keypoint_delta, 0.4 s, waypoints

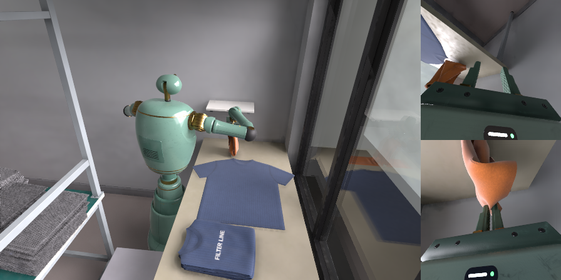R 181 831 1784, 1 83 56, -100 0 2, 7. L -248 916 1884, 57 82 7, -34 15 93, 45. Base. Camera 1877, 0 47 88, 100 -1 0

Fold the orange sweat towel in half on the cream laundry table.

R445476497481503498490503493 L500464517533486479504484463 B500500500
